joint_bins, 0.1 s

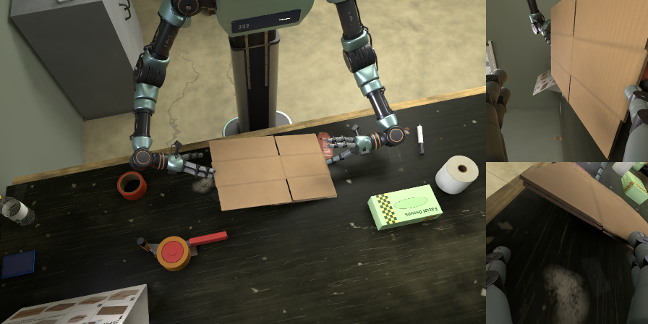R joints 2 36 70 97 -93 -51, 406 -297 72, 1 89 -46, 84 24 49, 126, tips 0 -75 146, 12 76 146, -12 77 145. L joints 18 17 50 96 -98 -112, 469 162 86, 0 -99 -12, 0 12 -99, 126, tips 0 76 145, 12 -74 147, -12 -74 147. Torso joints 810. Base. Camera 1099 -216 1318, -47 4 -88, 19 98 -5

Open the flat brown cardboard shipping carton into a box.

131 125 123 131 126 115 245 128 128 128 128 128 128 128 127 128 128 128 128 128 128 128 255 128 128 128 128 128 128 128 128 128 128 128 128 128
